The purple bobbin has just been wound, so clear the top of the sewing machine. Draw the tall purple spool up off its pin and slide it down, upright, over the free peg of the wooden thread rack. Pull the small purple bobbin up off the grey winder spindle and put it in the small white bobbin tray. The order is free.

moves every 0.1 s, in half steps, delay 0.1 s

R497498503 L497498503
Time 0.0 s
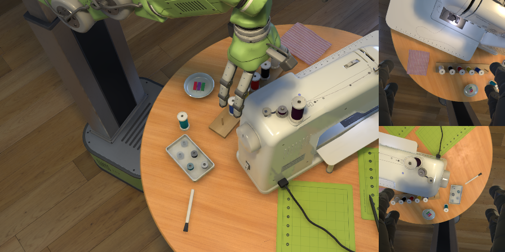C559 R505684382506600500428504431126t518426647i518574647m482574647r482426647e442653422 L560706469501599487438491422126t518574647i518426647m482426647r482574647e496673512

R505502504495498496500t500506500i500494500m500494500r500506500
R520506510490492487500t500512500i500489500m500489500r500511500
R531512515484488481500t500511500i500489500m500489500r500511500
R534516516481486477500t500509499i500489499m500489499r500510499
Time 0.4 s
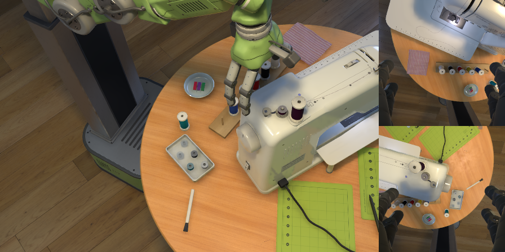C559 R509685383512599496431505428114t518435647i518565647m482565647r482435647e443657423 L560705469501599487438491422126t518574647i518426647m482426647r482574647e496673512

R531520515479486476500t500506500i500489500m500489500r500511500
R526520515478486476500t500505500i500489500m500489500r500511500e495574522 Le505498498
R524522514478484474500t500506500i500488500m500488500r500512500
R523522514480484475500t500507500i500489500m500489500r500511500
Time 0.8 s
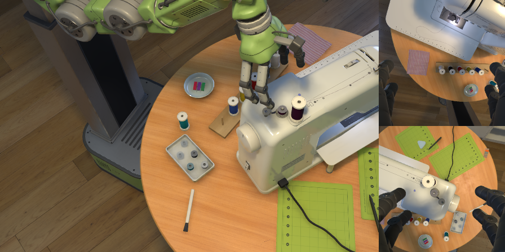C559 R516690385530594482440504420093t518443647i518552647m482552647r482447647e443674427 L560706469501599487438491422126t518574647i518426647m482426647r482574647e496673512

R523526512479484476500t500508500i500489500m500489500r500511500
R521534511479486476500t500508500i500488500m500488500r500512500
R517536511483488478500t500508500i500488500m500488500r500512500
R513536510487490484500t500509500i500495500m500495500r500505500
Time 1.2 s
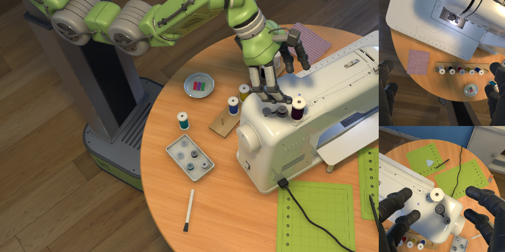C559 R522696387548583473450501413070t518453647i518539647m482539647r482461647e441692431 L560705469501599487438491422126t518574647i518426647m482426647r482574647e496673512

R509526506491494490500t500509500i500495500m500495500r500505500
R501510503t500511500r500503500
Rt500504500i500492499m500492499r500508499
Rt500515497i500475493m500475493r500525493
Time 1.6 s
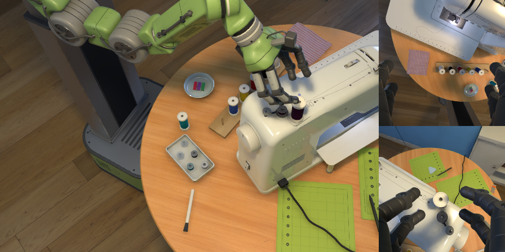C559 R524700388554579471453500412052t518465647i518533647m482533647r482467647e438702433 L560705469501599487438491422126t518574647i518426647m482426647r482574647e496673512

Rt500503500i500500499m500500499r500501500
Ri500506501m500506501r500494501
hold
R496498500
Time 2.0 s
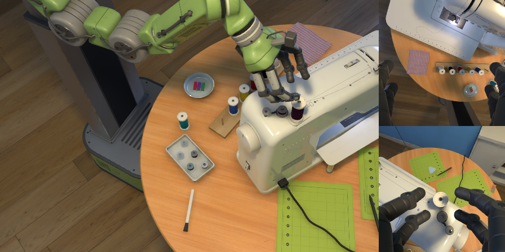C559 R524700388554579471453500412043t518469647i518528646m482528646r482472646e438702433 L560705469501599487438491422126t518574647i518426647m482426647r482574647e496673512

hold
R495498502
hold
hold
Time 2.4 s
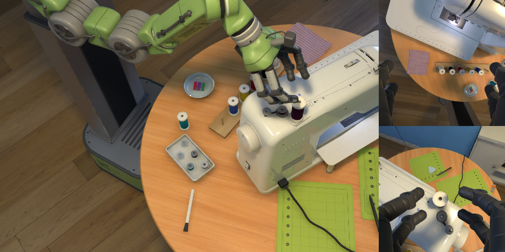C559 R524700388554579471453500412046t518469647i518531646m482531646r482469646e438702433 L560705469501599487438491422126t518574647i518426647m482426647r482574647e496673512

R505510498
R516524493
R523536490
R526538489t500503500i500498500m500498500r500502500
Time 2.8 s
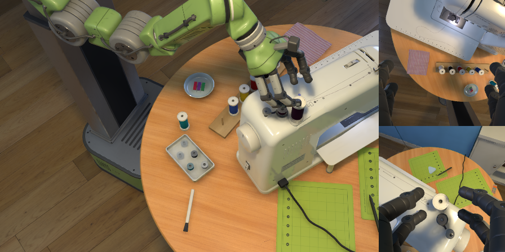C559 R526704387554579471453500412046t518469647i518531646m482531646r482469646e439703433 L560705469501599487438491422126t518574647i518426647m482426647r482574647e496673512

R521532491i500497500m500497500r500503500
R513520495t500507498i500490498m500490498r500510498
Rt500501500i500499500m500499500r500501500
R497502501i500500501m500500501r500500501
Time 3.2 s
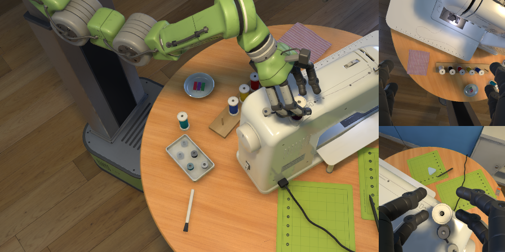C559 R531710385554579471453500412036t518474646i518526646m482526646r482474646e440704433 L560706469501599487438491422126t518574647i518426647m482426647r482574647e496673512

Rt500498501i500503501m500503501r500497501
Rt500502500i500498500m500498500r500502500
Rt500505500i500495500m500495500r500505500
Rt500505500
Rt500505500i500495500m500495500r500505500
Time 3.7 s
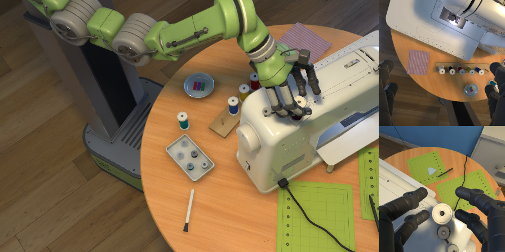C559 R531710385554579471453500412035t518474647i518526646m482526646r482474646e440704433 L560705469501599487438491422126t518574647i518426647m482426647r482574647e496673512

Rt500505500i500495500m500495500r500505500
Rt500502499i500496499m500496499r500504499
Rt500505498i500491497m500490497r500510497
Rt500509496i500486494m500483494r500517494
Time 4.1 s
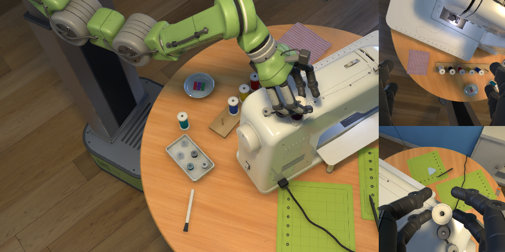C559 R531710385554579471453500412024t518480646i518520646m482522647r482478647e440704433 L560705469501599487438491422126t518574647i518426647m482426647r482574647e496673512

Rt500511496i500484494m500481493r500519493
Ri500489496m500481493r500519493
Rt500503499i500496499r500518493
Rt500491504i500514506m500498500r500502500
